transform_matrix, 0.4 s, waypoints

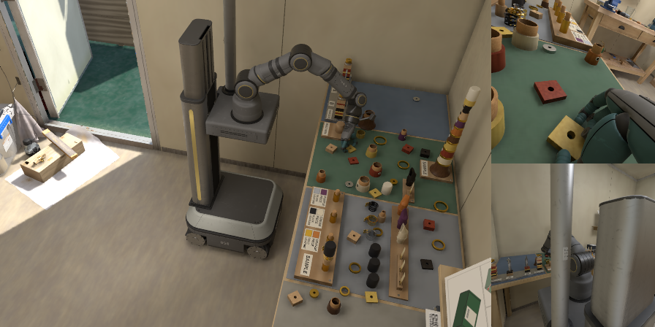R 536 -77 -1, 32 -21 -93, -55 -83 0, 21, tips 13 15 90, 14 61 91, 5 36 61. Base. Camera 447 -1571 1318, -17 69 -70, 97 25 1
matrix: 0.771 -0.552 0.316 0.536 -0.512 -0.834 -0.206 -0.077 0.378 -0.003 -0.926 -0.001; gripper: 0.021; thumb: 0.013 0.015 0.090; index: 0.014 0.061 0.091; middle: 0.005 0.036 0.061
base: 0.000 0.000 0.000

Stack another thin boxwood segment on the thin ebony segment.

matrix: 0.772 -0.552 0.316 0.534 -0.512 -0.834 -0.206 -0.073 0.377 -0.003 -0.926 0.036; gripper: 0.005; thumb: 0.014 0.019 0.089; index: 0.015 0.057 0.090; middle: 0.005 0.036 0.057
base: -0.001 0.001 0.000
